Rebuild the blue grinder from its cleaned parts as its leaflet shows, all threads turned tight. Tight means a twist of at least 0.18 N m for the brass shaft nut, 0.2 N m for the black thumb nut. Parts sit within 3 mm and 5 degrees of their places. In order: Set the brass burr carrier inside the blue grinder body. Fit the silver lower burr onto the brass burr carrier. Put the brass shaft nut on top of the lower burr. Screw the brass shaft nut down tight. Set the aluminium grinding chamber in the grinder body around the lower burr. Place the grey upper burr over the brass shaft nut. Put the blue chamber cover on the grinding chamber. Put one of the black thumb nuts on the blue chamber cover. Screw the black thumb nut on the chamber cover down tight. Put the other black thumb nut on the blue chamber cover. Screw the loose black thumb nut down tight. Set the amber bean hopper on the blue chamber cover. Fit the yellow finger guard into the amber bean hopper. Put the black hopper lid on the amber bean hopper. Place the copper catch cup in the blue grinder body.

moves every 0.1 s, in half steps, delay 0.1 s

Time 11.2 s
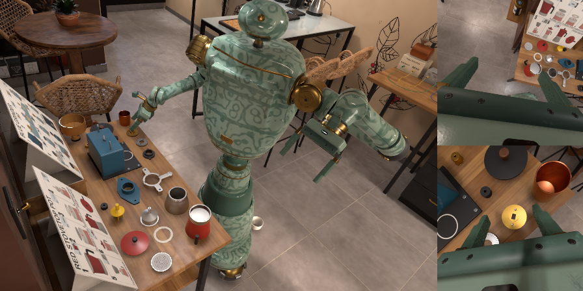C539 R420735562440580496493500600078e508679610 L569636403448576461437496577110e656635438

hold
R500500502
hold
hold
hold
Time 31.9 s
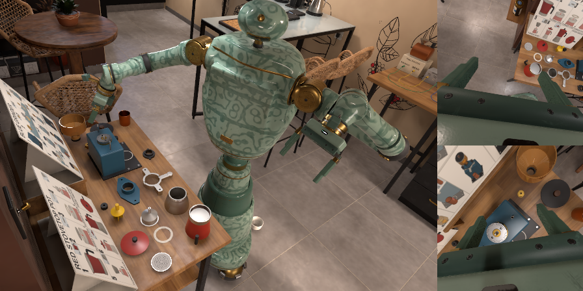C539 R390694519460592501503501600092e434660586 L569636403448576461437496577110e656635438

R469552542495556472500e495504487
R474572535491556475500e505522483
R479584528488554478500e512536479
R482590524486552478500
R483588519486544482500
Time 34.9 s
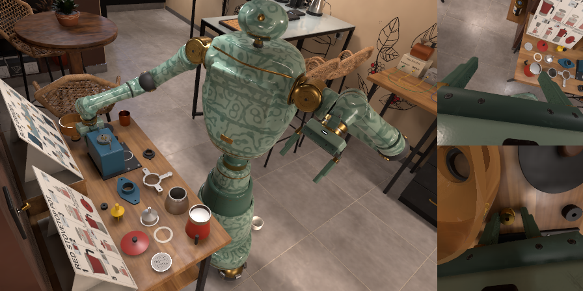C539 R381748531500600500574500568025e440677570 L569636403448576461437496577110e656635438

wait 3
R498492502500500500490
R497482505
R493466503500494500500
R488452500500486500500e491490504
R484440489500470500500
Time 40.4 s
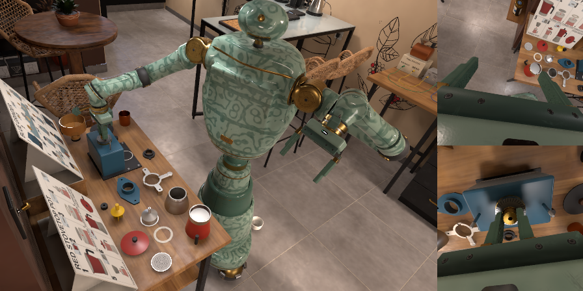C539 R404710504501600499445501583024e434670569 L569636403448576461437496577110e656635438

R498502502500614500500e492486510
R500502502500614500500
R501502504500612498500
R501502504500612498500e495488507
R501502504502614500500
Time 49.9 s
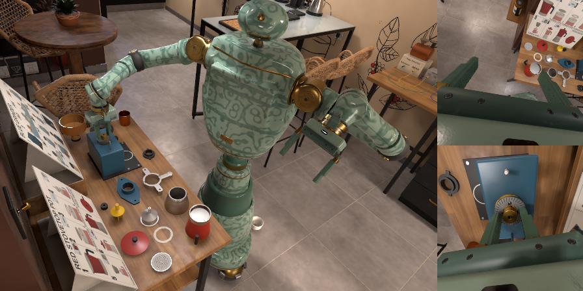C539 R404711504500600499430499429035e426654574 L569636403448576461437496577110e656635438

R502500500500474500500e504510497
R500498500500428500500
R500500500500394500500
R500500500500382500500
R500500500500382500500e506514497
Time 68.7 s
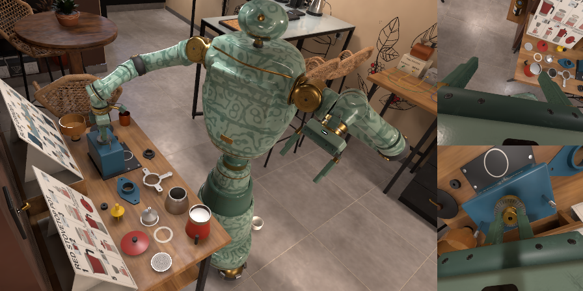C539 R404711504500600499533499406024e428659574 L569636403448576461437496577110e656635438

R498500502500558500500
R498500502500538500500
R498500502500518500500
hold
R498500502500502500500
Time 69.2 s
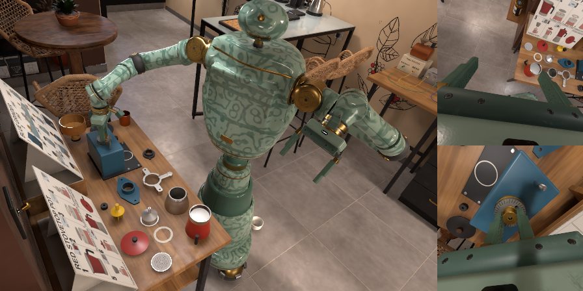C539 R404712504500600498497498400024e427657574 L569636403448576461437496577110e656635438

hold
R500500502500514500500
R500500502500536500500
R498500502500554500500e500502500
R498500502502560500500
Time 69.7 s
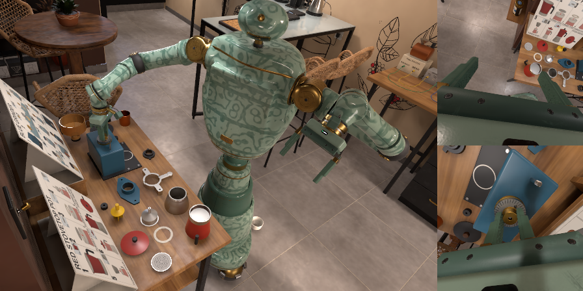C539 R404712504500600498479498402025e427657574 L569636403448576461437496577110e656635438

R500500502502546500500
R500500502500522500500
R500500502500508500500
hold
hold
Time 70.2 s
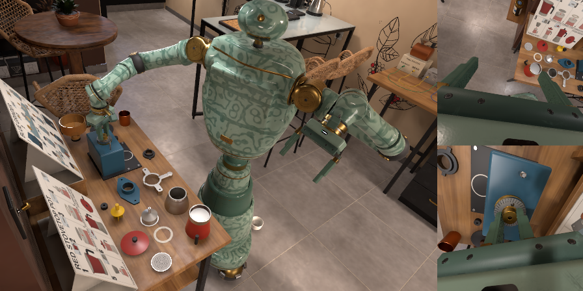C539 R404712504500600499454499411024e427657574 L569636403448576461437496577110e656635438

R502500502500516500500
R502500502500530500500
R500500502500538500500
R500500502500536500500
R500500502500524500500
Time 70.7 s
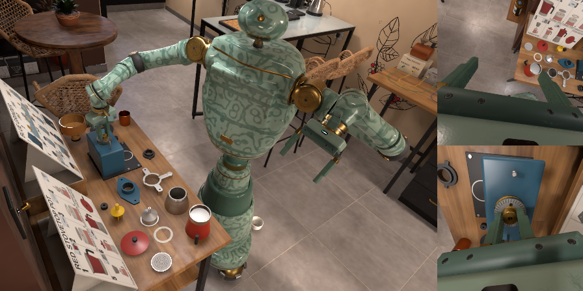C539 R404712504500600499437499422025e427656574 L569636403448576461437496577110e656635438

hold
hold
R500500502500500500514
hold
hold
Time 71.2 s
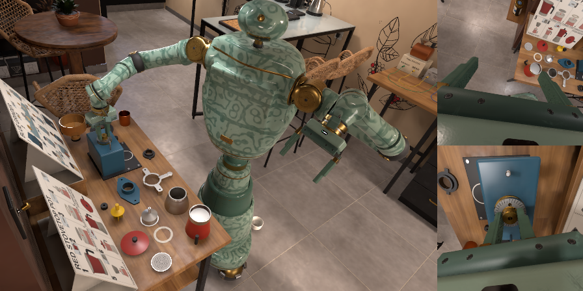C539 R404712504500600499432499426038e427656574 L569636403448576461437496577110e656635438

hold
R500498500
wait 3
R500492500
R502482500
R503470495500498500500
R507464484500496500500
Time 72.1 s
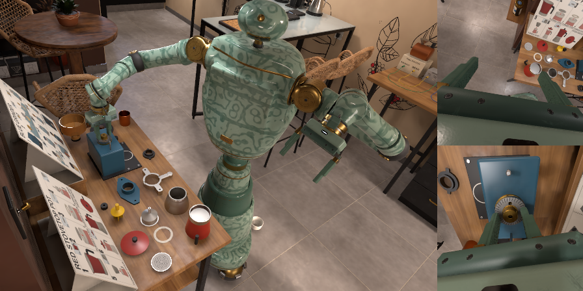C539 R404710504500600499432499426038e426655574 L569636403448576461437496577110e656635438

R518468464500490500500
R528478444500486498500
R539490426502480500500
R547502416502476500540e507536419
R560518428500476500540e513538430
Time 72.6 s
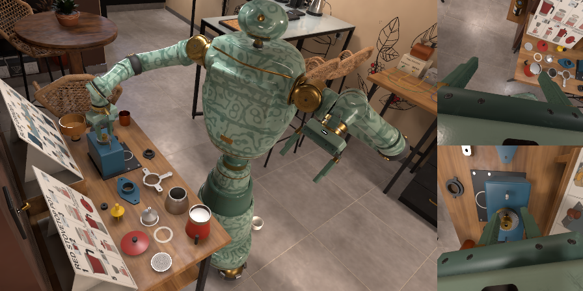C539 R410703493500600499440499420038e425656564 L569636403448576461437496577110e656635438

R572532448500476500540e518536454
R580546471500476500520e522538476
R589556487500476500500e527544491
R591560495500476500500
R593562497500476500500
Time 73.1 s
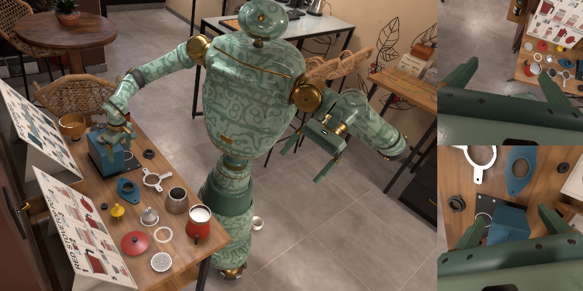C539 R429713480500600500460500408096e430667553 L569636403448576461437496577110e656635438

R591562497500476498500
R589564500500476498500
R573562501500480500500
R555556500500486500500
R533542500500492500500e528528499
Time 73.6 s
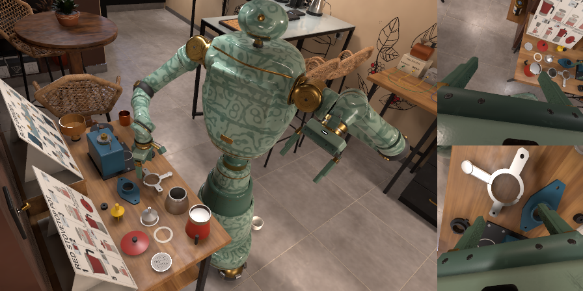C539 R452729479500600500480500402096e439678551 L569636403448576461437496577110e656635438

R514530501
R504514501
hold
R500500500
hold
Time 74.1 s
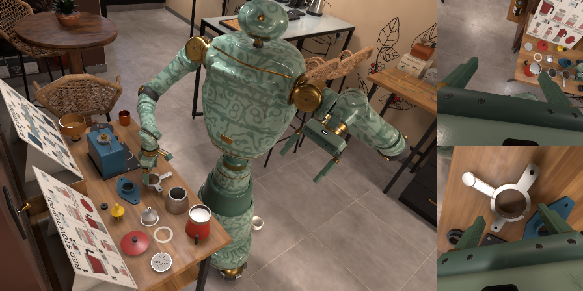C539 R456736479500600500483500401096e443682551 L569636403448576461437496577110e656635438

hold
R504508497500498500500
R509520494
R511532496
R509536496498498500500
R504532499
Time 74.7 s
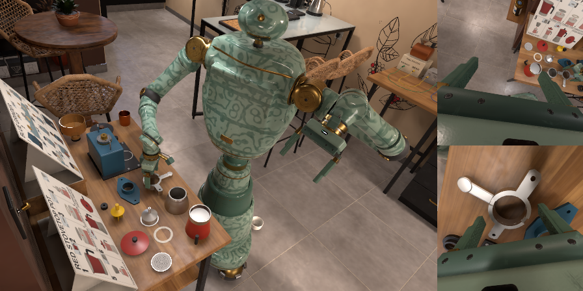C539 R458742478500600501484501401096e445684550 L569636403448576461437496577110e656635438

R502524500
R500512500
hold
hold
R500498500500500500475
hold
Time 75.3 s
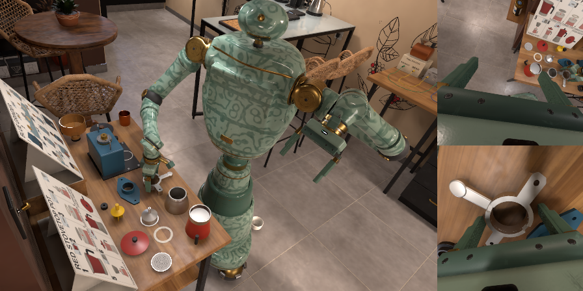C539 R458746478500600500485500401096e447685550 L569636403448576461437496577110e656635438

R500500500
hold
hold
hold
R500500502500500500490
hold
hold
R500502502
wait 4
R500494502
R498482502
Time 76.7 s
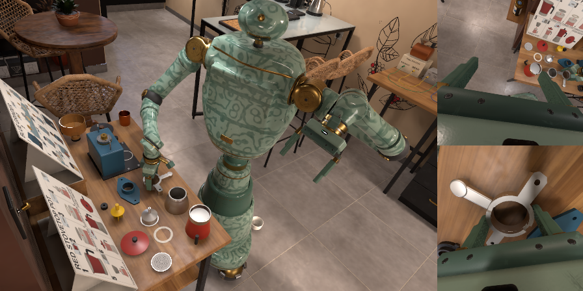C539 R458746478500600500485500401078e447685550 L569636403448576461437496577110e656635438

R494462503
R491446504
R479428510
R468416514
R459410518
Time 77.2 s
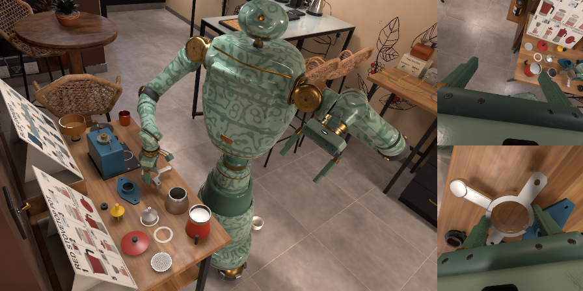C539 R456735480500600500485500401078e442681552 L569636403448576461437496577110e656635438

R453406521
R453404523
R451404523e459440518
R449410524502502498500e465442519
R446416524
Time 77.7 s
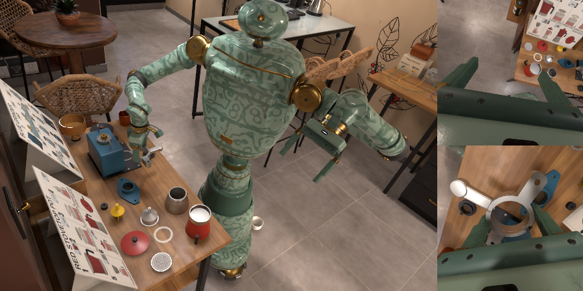C539 R444711485500600499485499401078e430667556 L569636403448576461437496577110e656635438

R436432528
R427452534500500500500
R414474540e492472546
R406490544e500486545
R407498546
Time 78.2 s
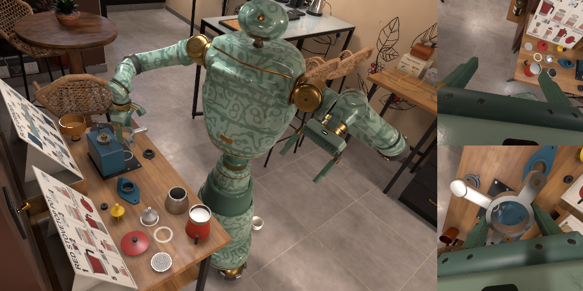C539 R426696493501600500485500401078e424654566 L569636403448576461437496577110e656635438

R412502543
R427508534
R446512526
R470514516
R487512507
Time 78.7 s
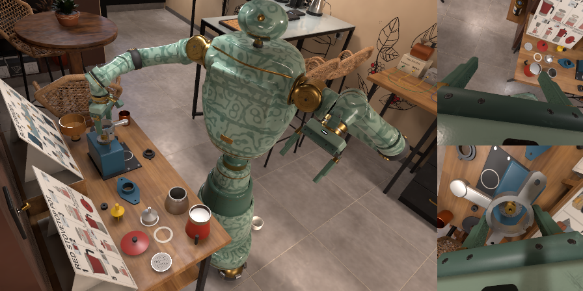C539 R406698503501600500485500401078e425652573 L569636403448576461437496577110e656635438

hold
R500500500
hold
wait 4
R502496498
hold
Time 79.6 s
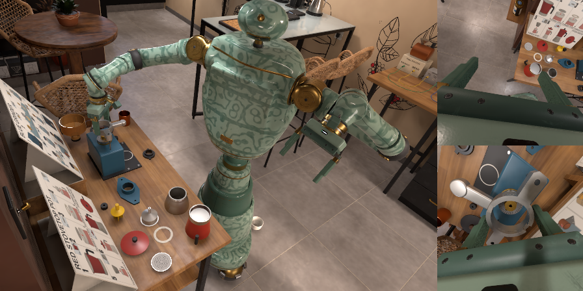C539 R404700504500600500484500401078e425652573 L569636403448576461437496577110e656635438

hold
hold
R500502502
R502504502
R502510502
R502512502
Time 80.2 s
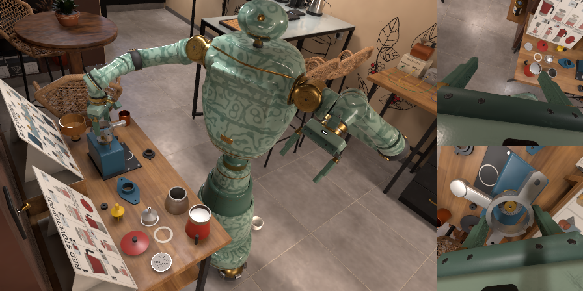C539 R404700504500600500484500401078e425652573 L569636403448576461437496577110e656635438

R500512502
R500510500
hold
hold
hold
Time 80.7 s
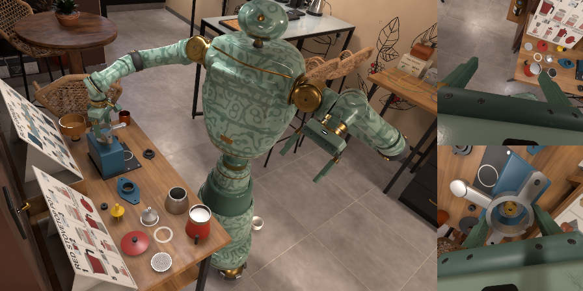C539 R404703504501600500484500401078e426654573 L569636403448576461437496577110e656635438

R500504502
R500512502
R500520500e508518499
R500526500
R502528500
R502528500
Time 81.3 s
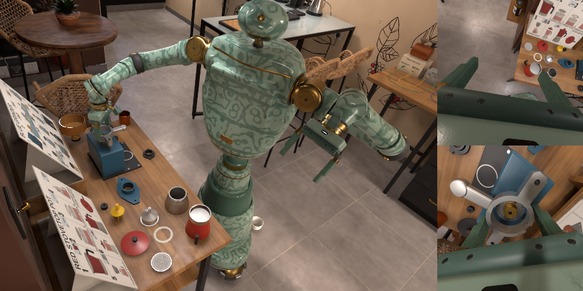C539 R404707504501600500484500401078e427657573 L569636403448576461437496577110e656635438

R500524502
R500520502
R500514502
R500508500
hold
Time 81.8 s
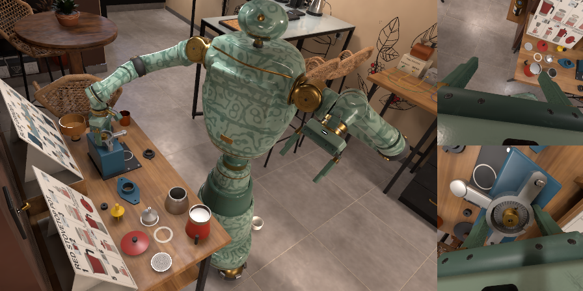C539 R404714504501600500484500401078e428660573 L569636403448576461437496577110e656635438

hold
hold
R500502500500500500515
hold
hold
hold
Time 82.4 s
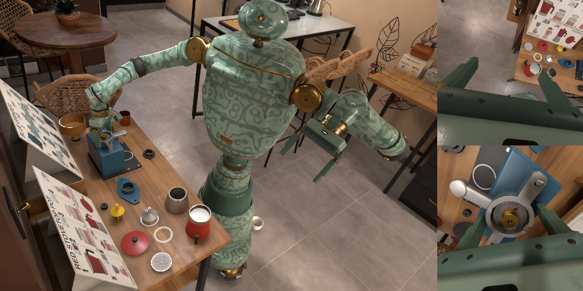C539 R404714504501600500484500401093e428660572 L569636403448576461437496577110e656635438

hold
hold
Re496492503
Re487470507
Re481454508
R500498502e481452506
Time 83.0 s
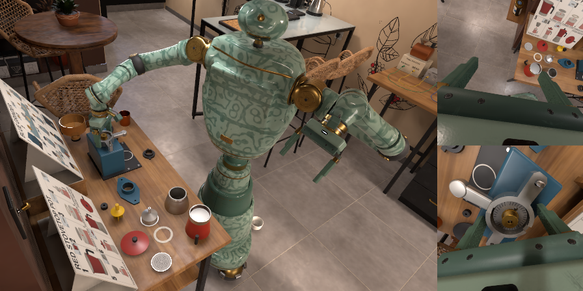C539 R404714504500600500484500401093e427658573 L569636403448576461437496577110e656635438

R500500502e482456503
R500500502e486460501
Re488462500
Re489464498
Re489464496
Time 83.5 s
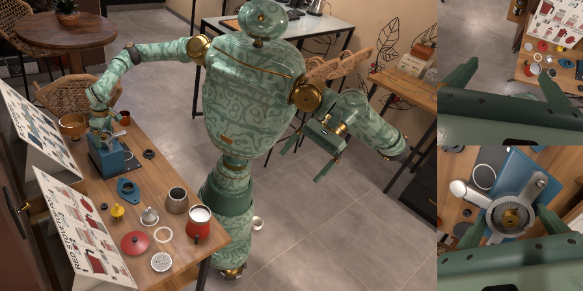C539 R404714504500600500485500401093e423646573 L569636403448576461437496577110e656635438

Re491468498
R500500502e493472497
Re493472495
hold
hold
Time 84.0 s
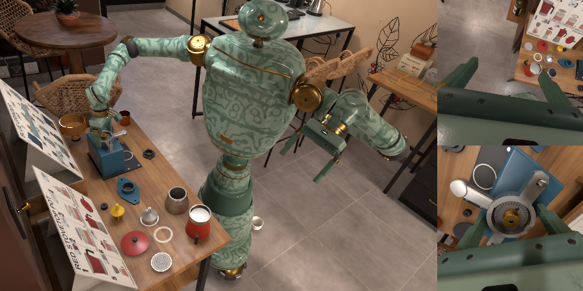C539 R404714504500600500485500401093e421638572 L569636403448576461437496577110e656635438

hold
R500498502
R500492500
R500482500
R500468500500498500500
R500454500500492498500
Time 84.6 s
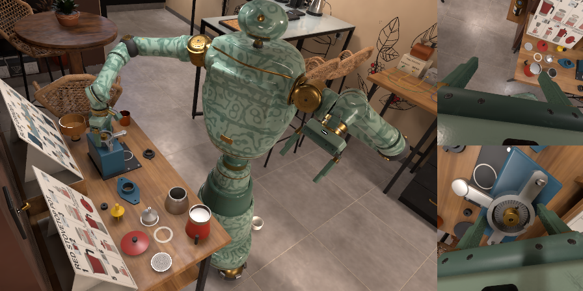C539 R404712504500600500485500401093e420637572 L569636403448576461437496577110e656635438

R498440498499472494500
R498432498499448492500
R503434504502424487500
R510444510503406485469
R524462518507394484500
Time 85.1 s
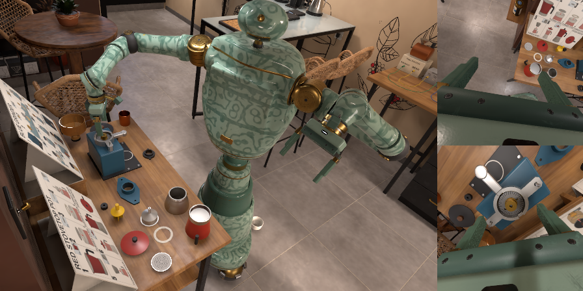C539 R404697504505600501521500402093e420633574 L569636403448576461437496577110e656635438

R538478528510390486500
R549490534514388487500
R550498538514390489500
R549506536517388493500
R545516536518388497500
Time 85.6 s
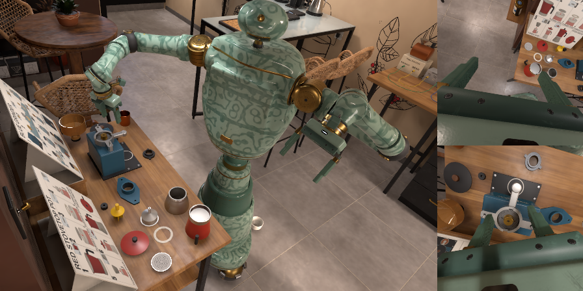C539 R413691511507598518593500464062e420632574 L569636403448576461437496577110e656635438

R541530533518388501500
R536540528517390503500
R533550524516390507500
R530554521514390510500
R532556518510390512500
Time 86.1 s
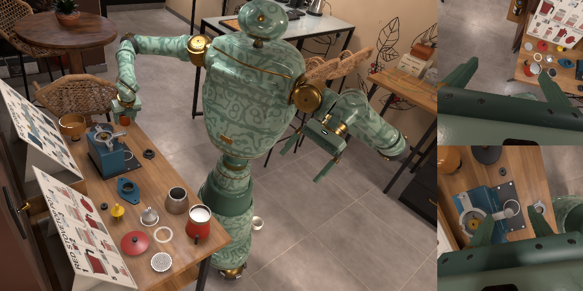C539 R423700519478594527579501561062e421637575 L569636403448576461437496577110e656635438

R533556514507390513500
R535556512503390514500
R537556511501390514500
R538554509497390515500
R540554507493390516500
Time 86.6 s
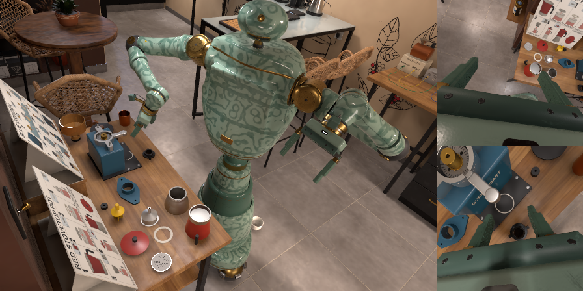C539 R432715522452587495490500599062e425641584 L569636403448576461437496577110e656635438

R544554508488390512500
R547556510488394510500
R543556510489410506500
R534554510493432503500
R518542509494460501500
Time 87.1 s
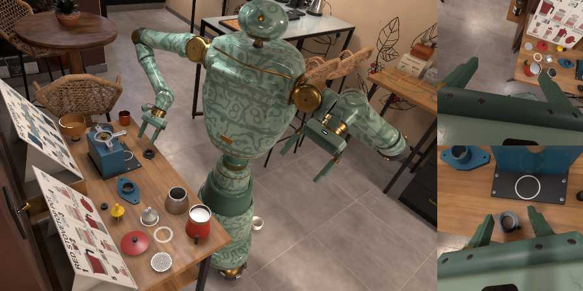C539 R444730524469579447414500551062e429635594 L569636403448576461437496577110e656635438

R507530507498480498500
R502514502
hold
hold
R498500500
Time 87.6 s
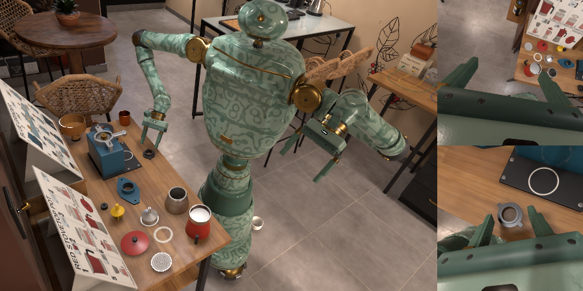C539 R447737525480578441406500533062e429637594 L569636403448576461437496577110e656635438

R498502500
R501508494
R502516487
R501526484e494526479
R501532484
R500528490500498500500
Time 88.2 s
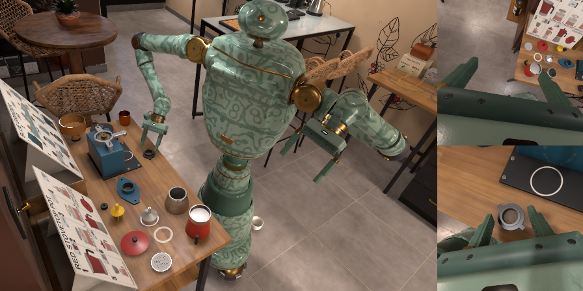C539 R447740523480578441406500533062e429641592 L569636403448576461437496577110e656635438

R502520500
R500510502
hold
hold
R500500500500500500473
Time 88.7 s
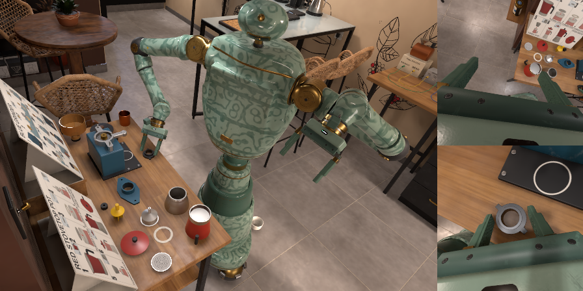C539 R447745521480578440405500532062e428645589 L569636403448576461437496577110e656635438

hold
hold
hold
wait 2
R500490500500502500490
R499480496500504500500
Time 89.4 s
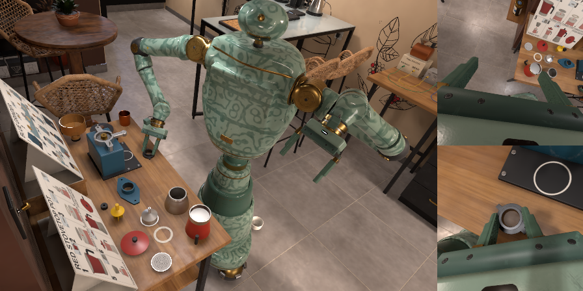C539 R447745521480578440405500532041e428645589 L569636403448576461437496577110e656635438

R493462483500512500500
R488448468500522500500
R481436451502536500500
R476430439504546499500
R473426432504552497500
